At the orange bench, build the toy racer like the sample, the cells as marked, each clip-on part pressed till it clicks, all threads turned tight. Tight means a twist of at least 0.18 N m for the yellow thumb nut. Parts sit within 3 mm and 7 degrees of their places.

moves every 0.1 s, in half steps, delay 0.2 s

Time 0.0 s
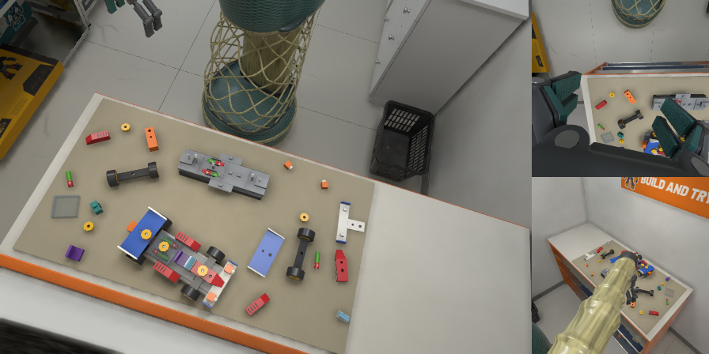C565 R436683436501600500582500443112e411590549

hold
B500500502
B500500508
B500500516
B500500524
R503500497 B500500532
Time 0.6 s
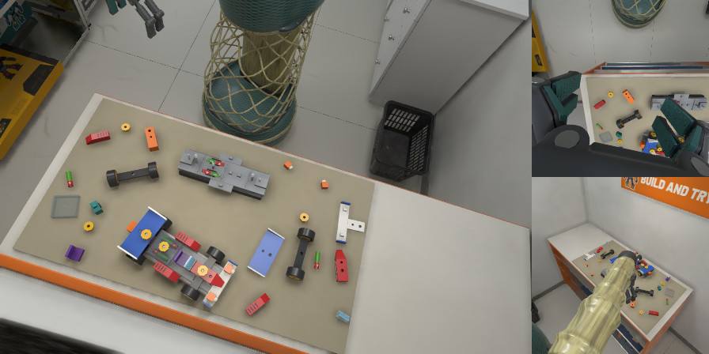C565 R437683436501600500583499444112e412590548

B500500540
B500500547
B500500553
R502500499 B500500558
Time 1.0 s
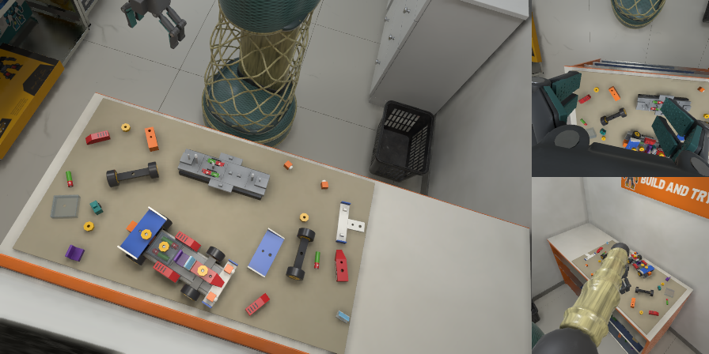C565 R451683428501600500588499452112e414590537

B500500564
R504500499 B500500570
B500500573
B500500576
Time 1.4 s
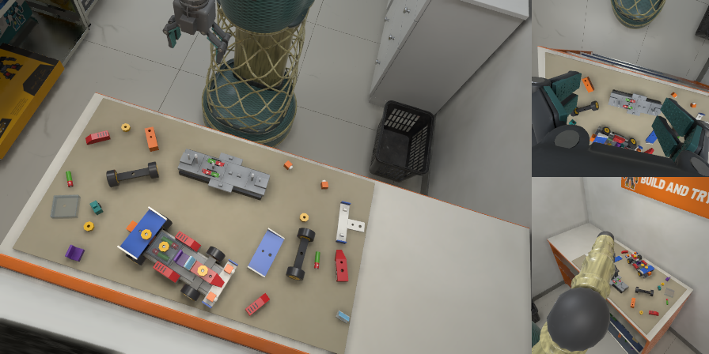C565 R481683415501600500596499471112e422590517

B500500578
B500500580
B500500582
B500500581
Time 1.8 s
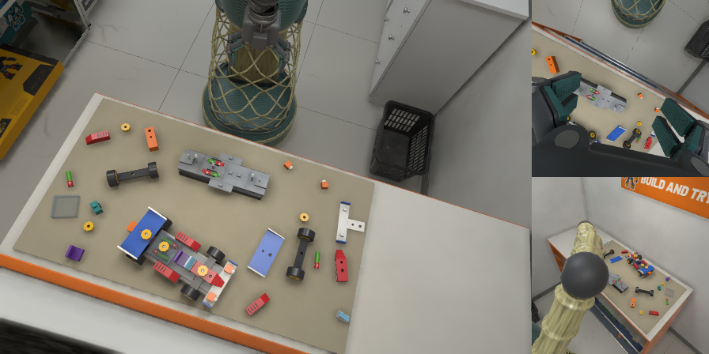C565 R519683409501600500600499495112e437590495

B500500581
B500500578
B500500577
B500500574
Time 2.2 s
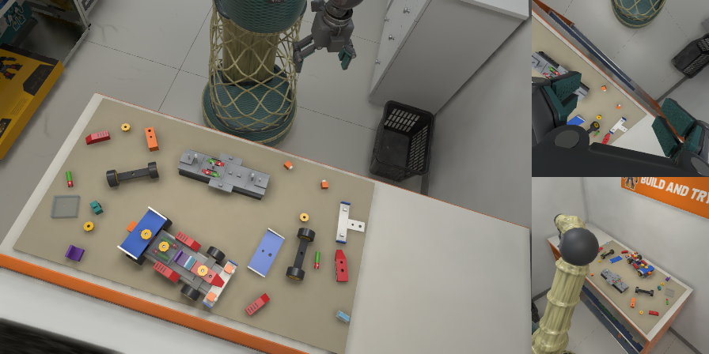C565 R560683413500600500598500520112e459590475

B500500570
B500500565
B500500561
B500500555
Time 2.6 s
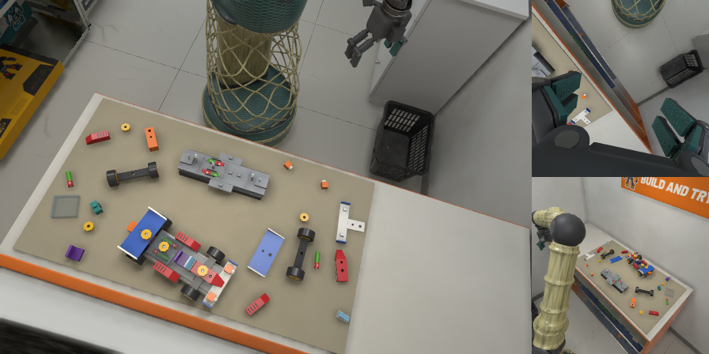C565 R594683424500600500591500541112e482590463

R498498501 B500500549
B500500541
R498500501 B500500533
B500500526
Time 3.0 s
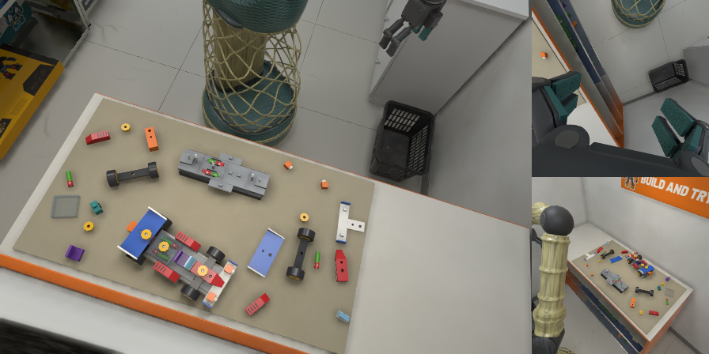C565 R615683436500600500584500554112e501590457

B500500519
R498498499 B500500511
B501500503
B507500500
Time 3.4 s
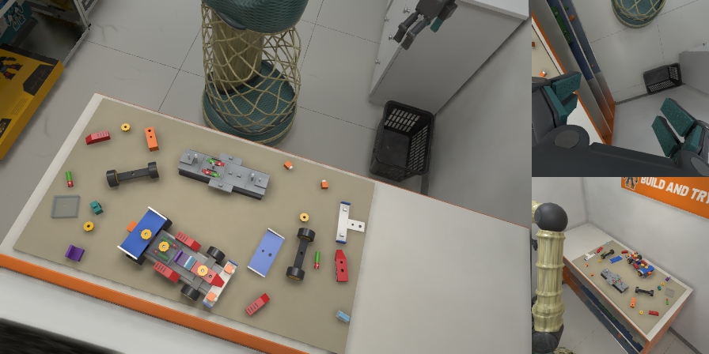C565 R625683444500600500579500561112e511590455

B516500499
B526500499
B534500500
B542500500
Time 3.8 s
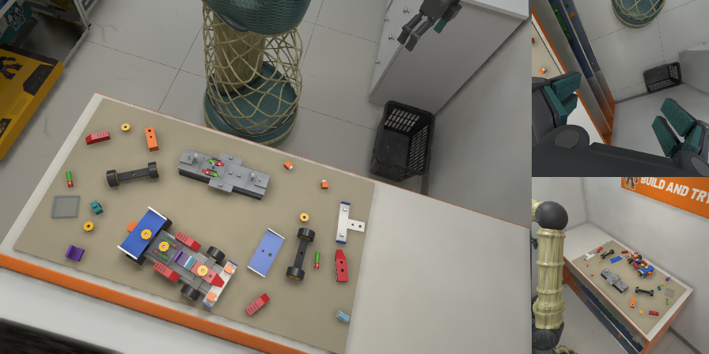C565 R629683440500600500579499561112e513590452

B549500500
B555500500
B561500500
B564500500
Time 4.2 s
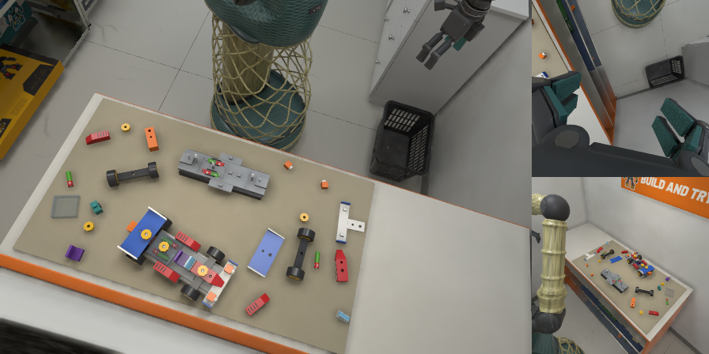C565 R641683425500600500579499561112e524590438

B567500500
B568500500
B567500500
B565500500
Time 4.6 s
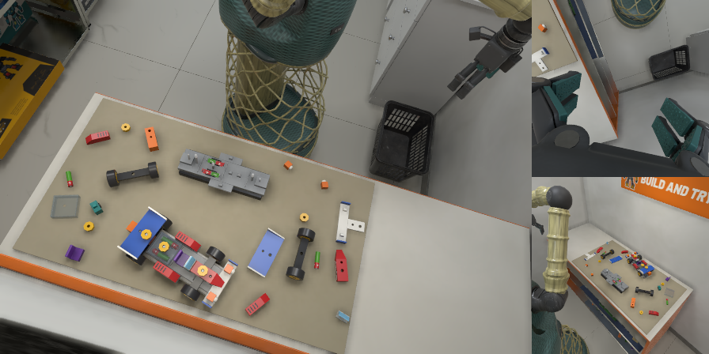C565 R656683405500600500579499561112e542590416

R499498502 B563500500
B556500500
B552500500
B545500500
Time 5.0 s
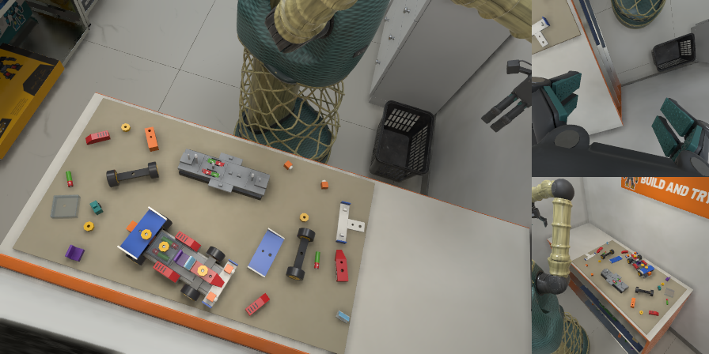C565 R676683379500600501579499561112e559590393

B537500500
B528500500
B519500500
B510500500
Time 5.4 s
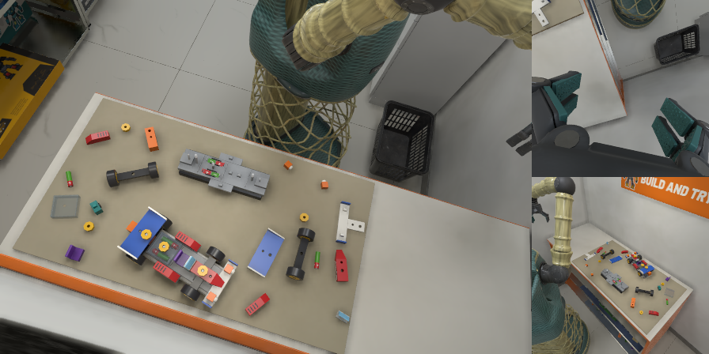C565 R687683364500600501579499561112e571590377

B503500498
B500500490
B499500480
R498500499 B499500469
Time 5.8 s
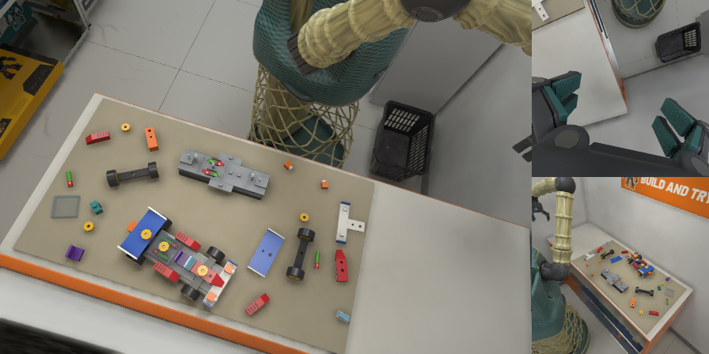C565 R689683361500600501579500561112e574590373

B500500460
B500500452
B500500444
R498498501 B500500437
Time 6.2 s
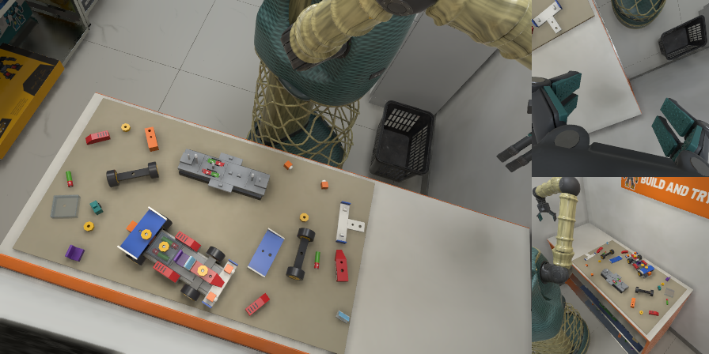C565 R677683353500600500584500554112e564590375

B500500432
R498500501 B500500427
B500500424
B500500423
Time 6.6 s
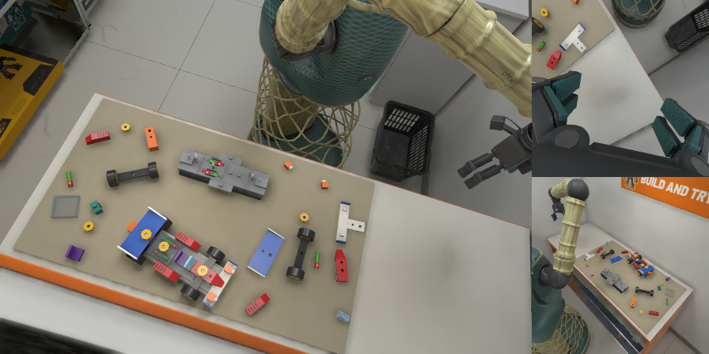C565 R646683337500600501594499534112e543590381

B500500422
B500500423
B500500424
B500500428
